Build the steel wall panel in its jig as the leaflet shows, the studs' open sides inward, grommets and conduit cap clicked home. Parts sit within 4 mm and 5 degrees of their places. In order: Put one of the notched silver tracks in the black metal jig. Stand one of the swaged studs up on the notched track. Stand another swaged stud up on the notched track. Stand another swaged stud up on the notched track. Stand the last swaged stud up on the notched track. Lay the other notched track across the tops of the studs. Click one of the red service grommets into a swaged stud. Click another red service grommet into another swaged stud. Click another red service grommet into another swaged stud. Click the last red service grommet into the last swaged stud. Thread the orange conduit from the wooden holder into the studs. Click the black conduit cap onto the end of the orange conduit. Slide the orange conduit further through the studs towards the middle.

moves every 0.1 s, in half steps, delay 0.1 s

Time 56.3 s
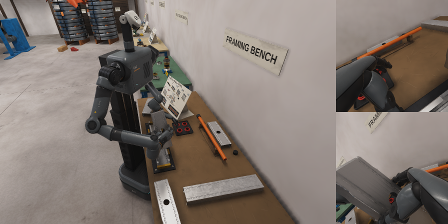C535 R482689471474525593595489530083t517498624i528598626m506598625r483598621e393650441 L494718513505595469400503492096t517518620i530389621m506388622r482388618e443657612

R482504495534506517500i499477502r499493501
R483508493533504514500i499476502r499493501
R484512491533504514500i499476502r499493501
R488518493530504512500i499477502r499493501
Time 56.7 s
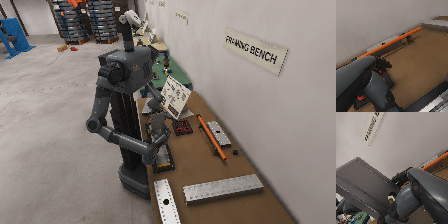C535 R478689470476498597597493523083t517498624i528598626m506598625r483598621e393653444 L494718513505595469400503492096t517518620i530389621m506388622r482388618e443657612

R493526496525502509500i499478502r499493501
R497520498515502506500i499477502r499493501
R498508499i499477502r499493501
Ri499477502r499493501
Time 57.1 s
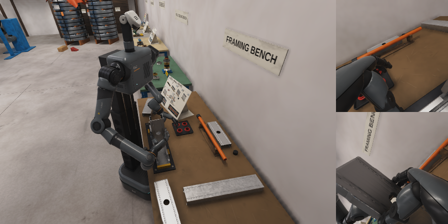C535 R477692469480479596598496520083t517498624i528598626m506598625r483598621e396656447 L494718512505595469400503492096t517518620i530389621m506388622r482388618e443657612

Ri499477502r499493501
Ri499477502r499493501
R500506500i499477502r499493501
R499516497i499477502r499493501
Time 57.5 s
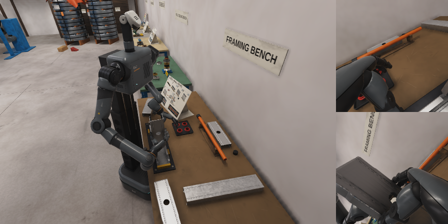C535 R476693469480479596598496520083t517498624i528598626m506598625r483598621e396656447 L494718513505595469400503492096t517518620i530389621m506388622r482388618e443657612

R498520499i499477502r499493501
R500516500i499477502r499493501
R498508499i500477502r499493501
R497504496497500501500i500477502r499493501
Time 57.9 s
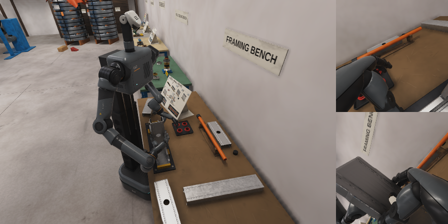C535 R476697468480479596598496520083t517498624i528598626m506598625r483598621e399657448 L494718512505595469400503492096t517518620i530389621m506388622r482388618e443657612

R500502496498500503500i500478502r499493501
R504502493i500478502r499493501
R505502498496500503500t504545496i500477502r499493501
R506500506494500503500i500477502r499493501
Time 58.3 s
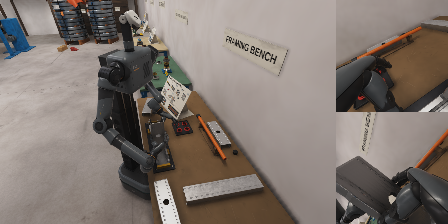C535 R477697467480479596598498520083t517498624i528598625m506598625r483598621e400656447 L494718513505595469400503492096t517518620i530389621m506388622r482388618e443657612

R503500515489500503500i500477502r498494501
R500500521484500500500i500478502r498494501
R496500528479498497500i500478502r498494501e472488493
R494498536475500495500i500477502r498494501e464484494
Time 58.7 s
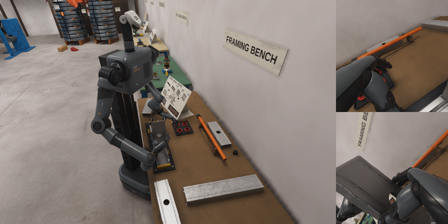C535 R477698471480489597598501520083t517499624i528598625m506598625r483598622e397656447 L494718513505595469400503492096t517518620i530389621m506388622r482388618e443657612

R493498528480500496500i500477502r498494501
R497498514i500477502r498494501
Ri500477502r498494501
Ri500477502r498494501
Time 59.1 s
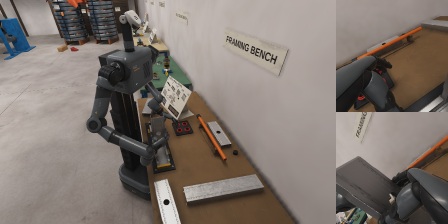C535 R476698476479500598598501521083t517499624i528598625m506598625r483598622e391653446 L494718513505595469400503492096t517518620i530389621m506388622r482388618e443656612

Rt505545496i500477502r498494501
R500506500i500477502r498494501
R497518501i500477502r498494501
R499526502i500477502r498494500
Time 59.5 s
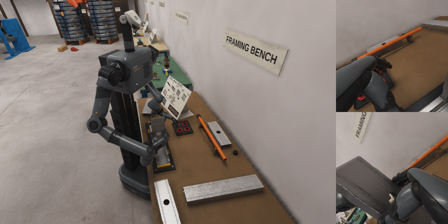C535 R476699475480500598598501520083t518499624i528598625m506598625r483598622e392653447 L494718512505595469400503492096t517518620i530389621m506388622r482388618e443656612

R500528500i500477502r498494500
R500524500i500477502r498494500
R500518500i500477502r498493501
R498510499i500477502r498493501
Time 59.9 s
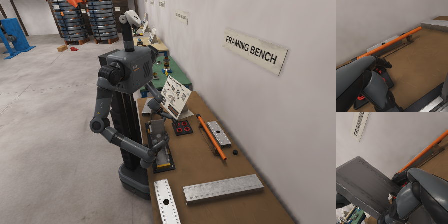C535 R476705476479500598598501521083t518499624i528598625m506598625r483598621e395655448 L494718512505595469400503492096t517518620i530389621m506388622r482388618e443656612

Rt503545496i500477502r498493501
Ri500477502r498493501
Ri500477502r498493501
Rt502543497i500478502m499484499r499493501
R500504500t500521501i500490502m500492500r499497500
Rt500499500i500500501m500500501r500501500
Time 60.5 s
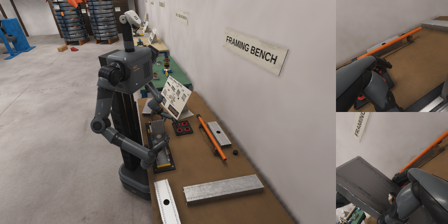C535 R476705476479500598598500521083t519498624i528598625m506598625r483598621e396656448 L494718513505595469400503492096t517518620i530389621m506388622r482388618e443656612

Ri500501500m500501500
Rt500499500i500501500m500502500r500502500
Rt500500501i500501500m500502500r500502500
Rt500499500i500502499m500503500r500504500
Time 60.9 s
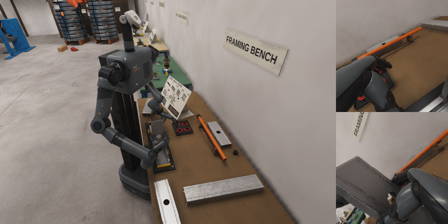C535 R476706476480500598598501520089t519494624i529601625m506600625r483599621e396656448 L494718513505595469400503492096t517518620i530389621m506388622r482388618e443656612

Rt499493498i501507497m500508499r499508500
Rt498491497i501509496
Ri501511494r500504499
Rt499497499i501507497
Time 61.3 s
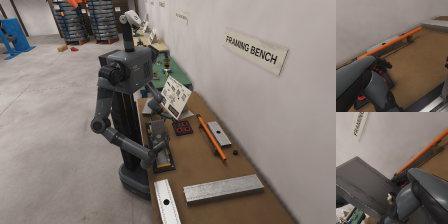C535 R476706476480500598598501520096t518487622i529605624m506607624r482608621e396656448 L494718513505595469400503492096t517518620i530389621m506388622r482388618e443656612

Ri500499500
Ri500498501m500502499r500502499
R503500486t500496498i500501500m500504498r500504498
R508500461m500504498
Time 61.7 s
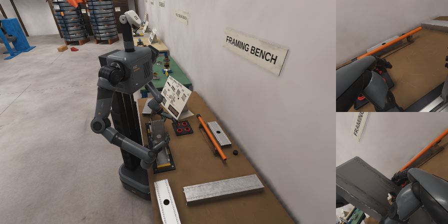C535 R476706475479500598598501521096t517486621i529609622m506609624r482608620e396656448 L494718513505595469400503492096t517518620i530389621m506388622r482388618e443656612

R513492443t500497498i500502499r500503499
R515484435
R511484451
R504492480
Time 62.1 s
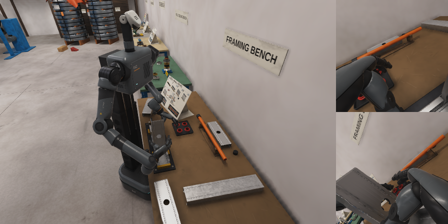C535 R479704463480500598598501520096t517483619i530611621m506612622r481612619e401655444 L494718512505595469400503492096t517518620i530389621m506388622r482388618e443656612

hold
hold
hold
hold
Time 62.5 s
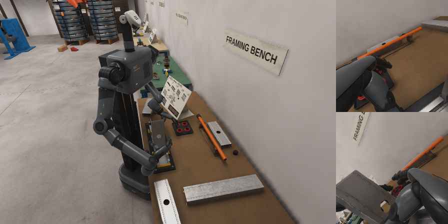C535 R479703462480500598598501520096t517483619i530611621m506612622r481612619e402654443 L494718513505595469400503492096t517518620i530389621m506388622r482388618e443656612

R503502481490500497500
R505506462481500494500
R505506446473500492500
R505506437470500492500
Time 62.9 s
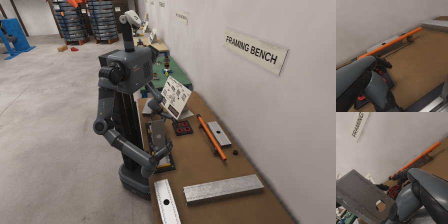C535 R480705457480510597598500520096t517482619i530611621m506612622r481612619e403653441 L494718513505595469400503492096t517518620i530389621m506388622r482388618e443656612

R509502434468498492500
R508502431465498492500
R507502433465500492500e503474470
R506500435465500492500
